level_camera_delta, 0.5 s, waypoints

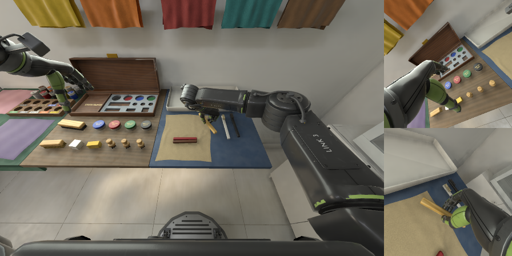R 81 474 465, -1 100 1, 90 0 44, 13, tips 15 32 125, 25 60 126, 6 61 125, -10 43 56, -22 41 51. L -358 242 341, 0 100 0, 0 0 -100, 96, tips 15 12 123, 21 -106 124, 4 -106 125, -13 -107 122, -28 -104 102. Base. Head 0 49. Camera 1330, 0 75 66, 100 0 0

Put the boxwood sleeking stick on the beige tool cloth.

R437495466500432500487t502514496i498492497m500495498r500500500l501500500 L500500500 B500500500
